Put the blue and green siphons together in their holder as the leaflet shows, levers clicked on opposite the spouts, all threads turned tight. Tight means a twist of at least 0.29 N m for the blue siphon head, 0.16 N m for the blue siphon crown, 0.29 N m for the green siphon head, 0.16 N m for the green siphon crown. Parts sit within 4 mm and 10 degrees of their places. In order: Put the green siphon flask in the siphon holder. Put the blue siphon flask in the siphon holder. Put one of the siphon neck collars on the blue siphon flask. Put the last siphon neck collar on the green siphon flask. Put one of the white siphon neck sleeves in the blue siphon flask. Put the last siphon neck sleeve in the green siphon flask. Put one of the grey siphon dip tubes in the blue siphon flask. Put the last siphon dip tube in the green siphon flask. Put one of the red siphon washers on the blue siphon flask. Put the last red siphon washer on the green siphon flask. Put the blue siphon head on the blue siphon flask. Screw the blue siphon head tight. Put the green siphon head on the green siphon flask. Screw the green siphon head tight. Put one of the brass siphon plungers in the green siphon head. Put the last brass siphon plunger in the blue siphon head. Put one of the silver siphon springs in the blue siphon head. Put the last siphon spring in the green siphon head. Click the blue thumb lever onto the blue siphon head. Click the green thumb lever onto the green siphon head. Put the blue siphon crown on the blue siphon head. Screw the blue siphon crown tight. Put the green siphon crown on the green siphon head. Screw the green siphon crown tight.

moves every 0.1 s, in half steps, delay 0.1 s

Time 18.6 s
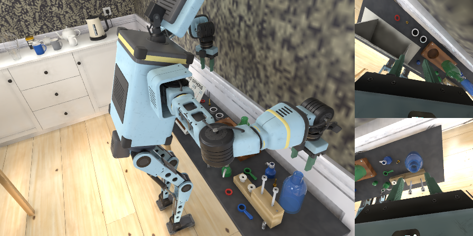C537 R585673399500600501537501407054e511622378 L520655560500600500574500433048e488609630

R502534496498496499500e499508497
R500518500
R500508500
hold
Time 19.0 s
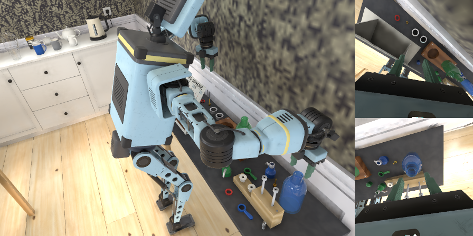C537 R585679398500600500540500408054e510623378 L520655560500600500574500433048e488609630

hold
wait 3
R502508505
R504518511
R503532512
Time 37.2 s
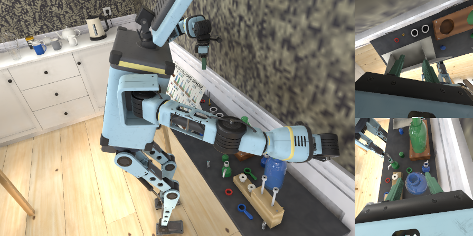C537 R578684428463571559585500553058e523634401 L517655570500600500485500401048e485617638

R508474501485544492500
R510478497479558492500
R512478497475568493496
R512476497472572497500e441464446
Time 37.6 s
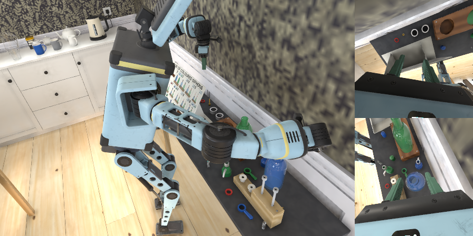C537 R580678428488581558598501520058e512627386 L517655570500600500485500401048e485617638

R508478497472572501500e456462463
R507478495474572503500e470466477
R505476494475570507500e485466490
R500478496474570513500e500474502
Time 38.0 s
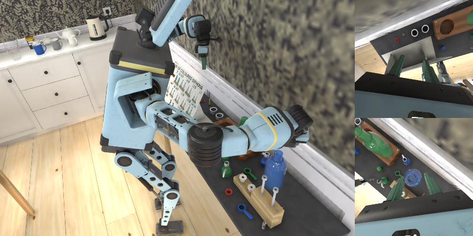C537 R581674427513591539595500467054e502620378 L516655570500600500485500401048e485617638

R500478500476572516500e511474511
R494488503478574518500e522472520
R489498507482572520500e529474527
R487510507484570522500
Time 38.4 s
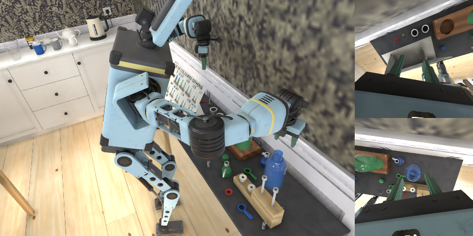C537 R580670427516598514565500424054e504614379 L516655570500600500485500401048e485617638

R489518505487570525500
R492524503492560521500
R494524501494546517500
R496524500497528512500
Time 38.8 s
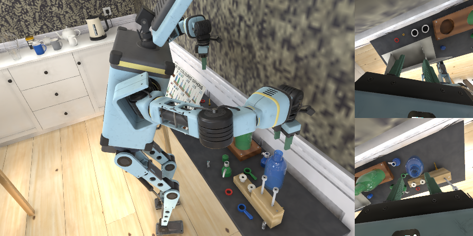C537 R578674428504600501523500403054e511612386 L517655570500600500485500401048e485617638

R498524500
R498520500
R500510500
R500504500
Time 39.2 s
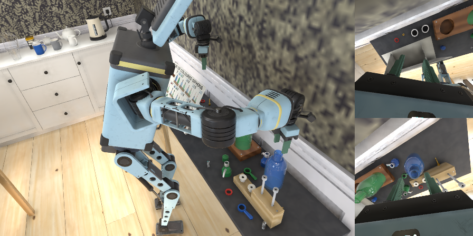C537 R578679428500600500515500401054e513613388 L516655570500600500485500401048e485617638

hold
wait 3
R500510500e498496500
R498520500
R496532500
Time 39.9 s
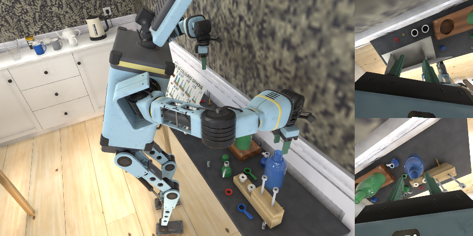C537 R578680428500600500515500401054e513613388 L516655570500600500485500401048e485617638

R496544498
R496546498
R500542500
R500532500
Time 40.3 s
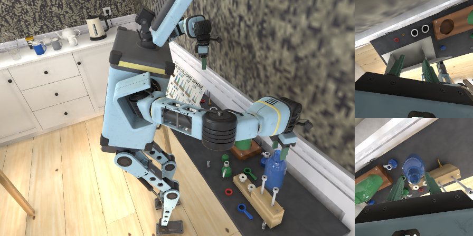C537 R577688428500600500515500401054e513616388 L516655570500600500485500401048e485617638

R500522500
R500510500
R500506500
hold
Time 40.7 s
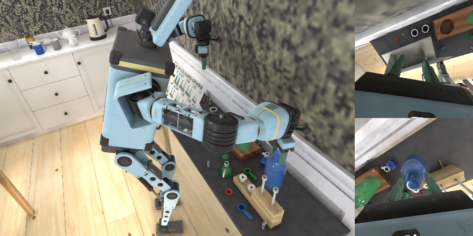C537 R577693428500600500515500401054e514619388 L516655570500600500485500401048e485617638

hold
R500500500500500500460
R500500500500500500460
R500500500500500500460
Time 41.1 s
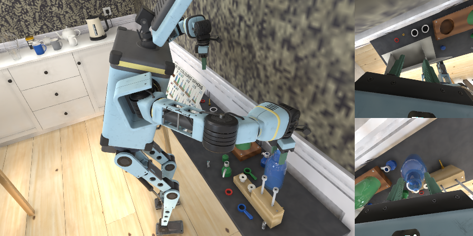C537 R577694428500600500515500401050e514619388 L516655570500600500485500401048e485617638

R500500500500500500464
hold
hold
R500484500 L500510502500490502500
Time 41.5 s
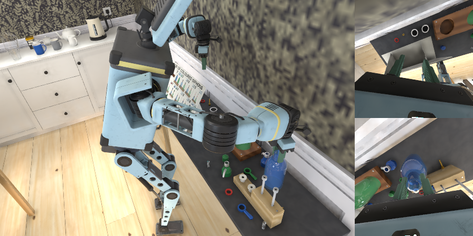C537 R577694428500600500515500401033e514619388 L516655570500600500485500401048e485617638

R500464502 L500524502502478504500
R502430504e494466497 L498546502503460506500
R499402506e492458497 L496564504503444510519
R497386512e488456497 L496576504503432512500
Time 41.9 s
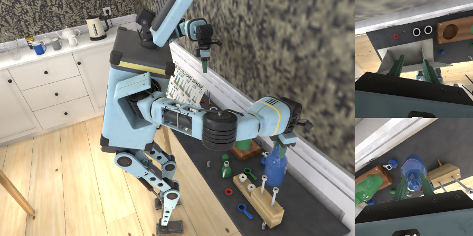C537 R577684428500600500515500401033e513616388 L516662570496600501506501400049e486619638

R494386517e492458501 L496580504501428512500
R491388525e497456508 L496584502499426512500
R489390531e499456512 L496588502497426512500
R486392541e500456516 L498592502495428512500
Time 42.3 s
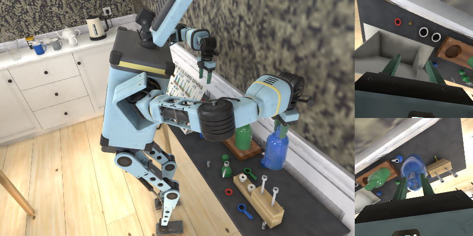C537 R575661432500600500515500401033e512607388 L516680570486599496557505418067e485626639

R480400552e502456520 L500596500495430510500
R475412564e505456527 L504600498498442504500
R472418576 L508598497500458500500
R467434585 L515586495503488494500
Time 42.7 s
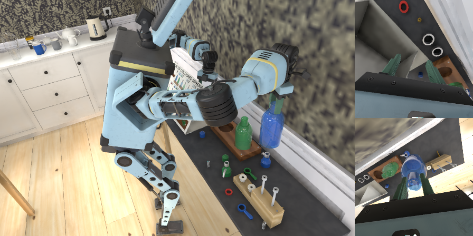C537 R571641444500600500515500401033e512597393 L516701570485598487587508452067e481635640

R464448591 L523570496507516489500
R462464597e515466546 L531558495512540483500
R461476601e515470548 L537544496512554479500
R459488602e519476552 L534534498510552481500
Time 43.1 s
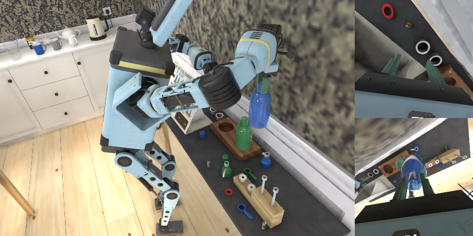C537 R563631463500600499515499401033e516590402 L522715569492600495579503439067e485643636

R459498604e518478556 L528530499507540487500
R459502604502500500500e520482560 L516524500505522492500
R459512602e521488565 L504524500
R460522598e519490566 L500514500
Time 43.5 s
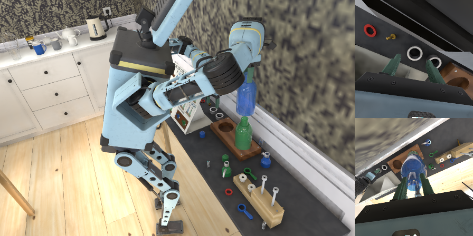C537 R553632486500600500515500401033e520585414 L527722569499600500562501422067e489645632

R460532596e521496573 L500508500
R462546591e523508571
R465558585e521512571
R472572572e520520562
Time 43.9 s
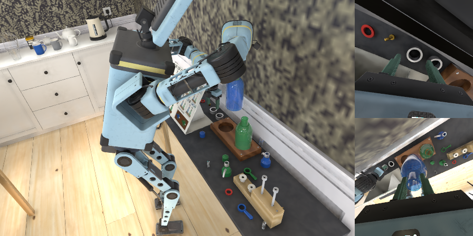C537 R545641506500600500515500401033e525585429 L527723569500600500562501422067e489646632

R476582560e520530554
R481592544e521540546
R487598531e520542540
R492592517e515540528
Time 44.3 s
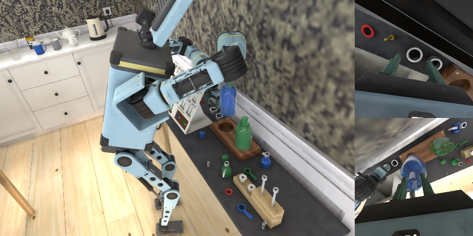C537 R540661518500600500515500401033e529591441 L527723569500600500563501422067e489646632

R495580508
R498558502
R500532500
R500514500
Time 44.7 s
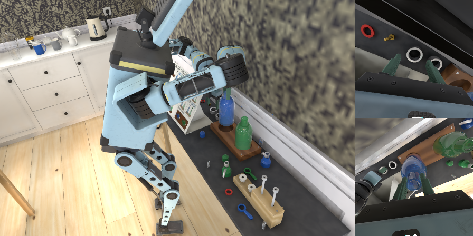C537 R539676520500600500515500401033e532600445 L527723569500600500563501422067e489646631

R500504498
hold
hold
R500496500
hold
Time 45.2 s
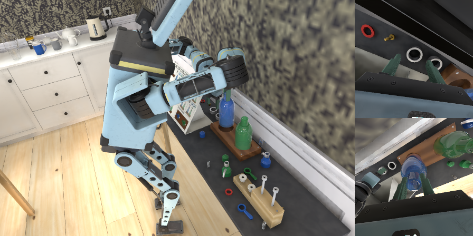C537 R539678520500600500515500401033e532601445 L527723569500600500563501422067e489646632

hold
R498506502 L500510500
R498518502 L502522502
R498528502 L502536502
R498530502 L502544500498500498500
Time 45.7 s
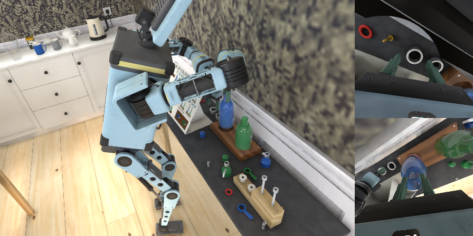C537 R539681520500600500515500401033e533603446 L527726569500600500563501422067e489647631

R498524502 L500538500
R498518502e501506508 L500524500
R500522500e501506510 L500512500
R500526500 L500506500
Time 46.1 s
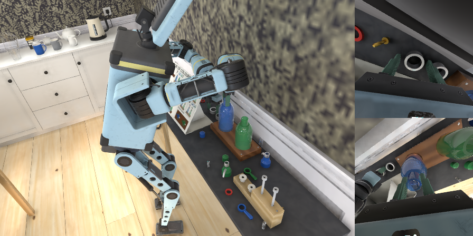C537 R539687520500600500515500401033e533606447 L528733569501600500563499422067e489650630

R498522500
R498514500
hold
R500500500
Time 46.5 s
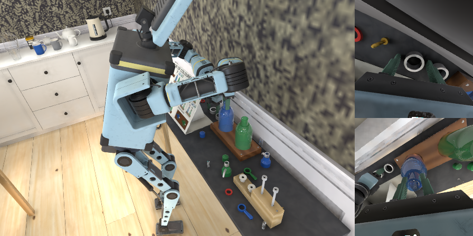C537 R539692520500600500515500401033e534608448 L528734569501600500563499422067e489651630

hold
L500500500500500500460
L500500500500500500460
L500500500500500500460
L500500500500500500460
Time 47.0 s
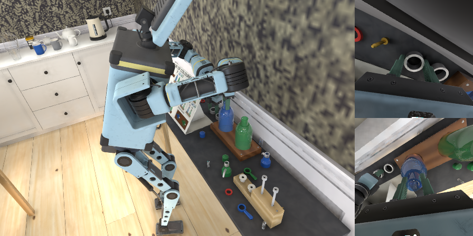C537 R539692520500600500515500401033e534609449 L528734569501600500563499422045e489651630

L500500500500500500490
L500500500500500500490
L500500500500500500490
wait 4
R500502500500500498515
hold
hold
hold
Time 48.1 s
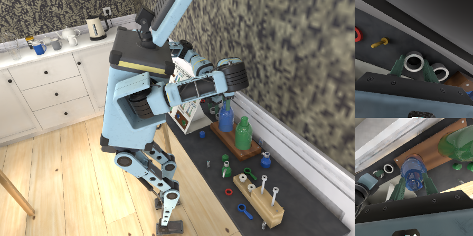C537 R539692520500600500515500401048e534608449 L528734569501600500563499422045e489651630

hold
hold
Le510484497
Le521468494
Le527460493
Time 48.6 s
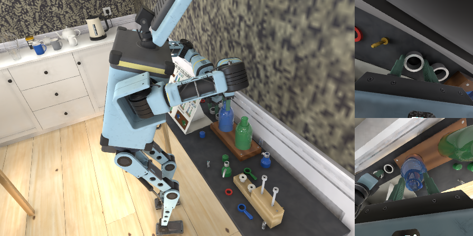C537 R539692520501600500515500401048e534608449 L528734569501600500563499422045e490649630

Le527458491
Le527458489
Le528458485
Le528458483
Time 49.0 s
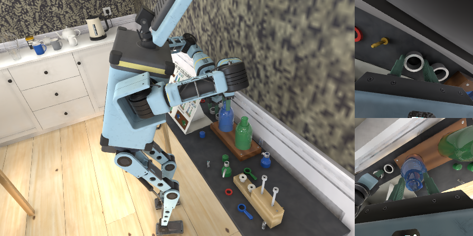C537 R539692520501600500515500401048e534608449 L528734569501600500563499422045e495641628

Le526456481
Le527456477
L500498502e522462478
Le513478487
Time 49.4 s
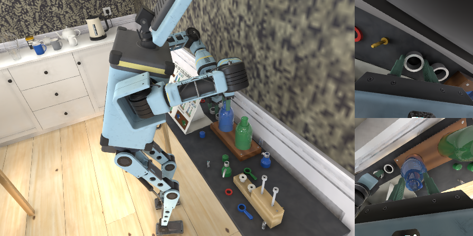C537 R539692520501600500515500401048e534608449 L528734569501600500563499422045e501631624

hold
hold
hold
hold
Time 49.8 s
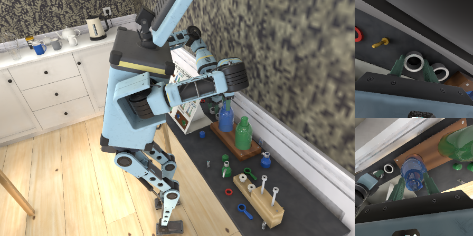C537 R539692520501600500515500401048e534608448 L527734569501600500563499422045e503628622

R500486498 L500486500e491504509
R500466498 L498472500502496498500e482506520
R500436498 L494456499503486494500e475502528
R499422488500502502500 L490448501505474492500e475500528
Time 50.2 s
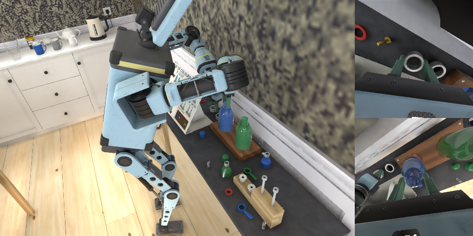C537 R539687520501600500515500401048e534606448 L527730569501600501564500424045e501629624

R503430456500506500500 L490440503507460489500
R502454420500510500504 L488438503510448485500
R503482398500514500500e484480406 L494430501514438483500
R504502388500516502500e478488399 L500422502516436486500
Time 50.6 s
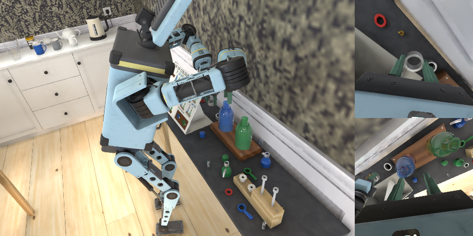C537 R539674508501600500510500400052e531599437 L525717570510599508585496448045e496627629

R503516390498518502500 L508422497513448491500
R505522390498518500500 L515424490506464497500
R505528392500516500500 L522426480500484502500
R503532392500518500500e461518408 L527426469496500504500
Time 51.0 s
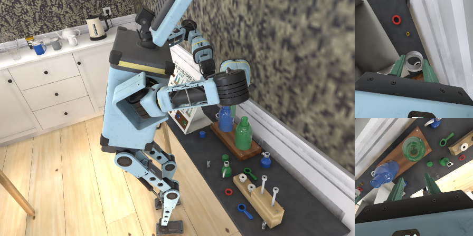C537 R541678484501600500497500400052e526598415 L527700569510598519598494479045e498620627

R503534390498518500500e457518413 L529426449491516505500e517458476
R503534392498518500500e452522419 L529426433489528507500
R503538394500518500500e448526422 L527432418489536509500
R503542394500516502500e444544422 L521440410489542509500
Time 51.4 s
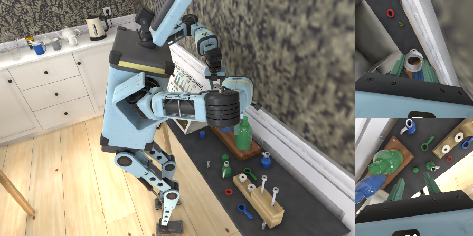C537 R542685461501600500483500401052e517603395 L533684557508599511594496466045e502612622

R503544396498516500500e440556423 L518450403491544509500
R503550398498518500500 L517458399491544507500
R504558402498518500500e443552448 L515470397493544507500
R505562412500516500500 L514480403495540506500
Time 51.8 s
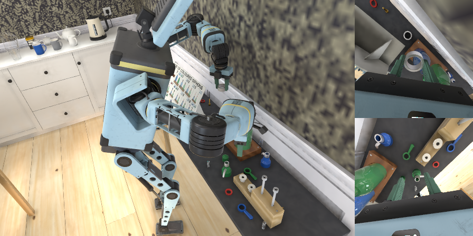C537 R543695439500600500471500404052e504613380 L537674536504600503578499438045e510608609

R501570432500512500500 L510496419498532504500
R499572454498508500500 L506510442498522504500
R500556476e496528496 L503516470498512502500
R501536494e502522500 L501520492
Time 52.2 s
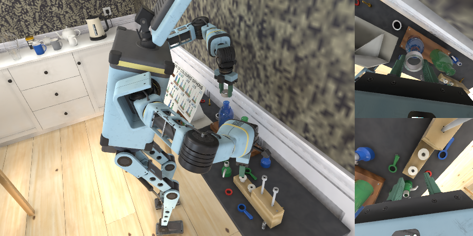C537 R543710426500600500463500407052e497621374 L539673520501600500563500422045e516608594

R500518502e504514502 L500516502
R502504502
L500504500500500500500
R500500500
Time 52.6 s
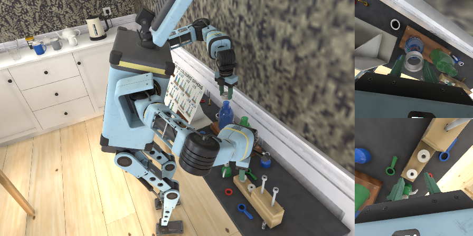C537 R543714426500600499463500407052e497625374 L539676520501600500562499422045e517611593

hold
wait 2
L500512500
L500524500
L500534500
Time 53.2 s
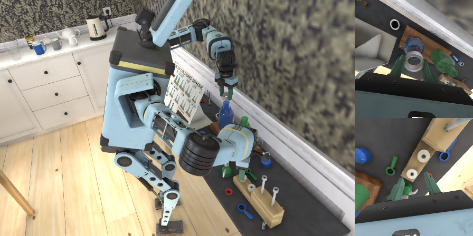C537 R543714426500600499463500407052e497625374 L539678520501600500562500422045e517611593

L502536500
L502532500
L500528500e503510494
L500532500e502510496
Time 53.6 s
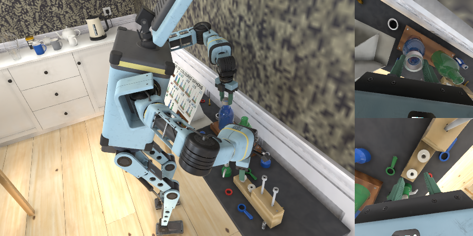C537 R543714426500600499463500407052e497625374 L539685520501600500563500422045e518615592

L500536500
L500532500
L500520500
L500510500
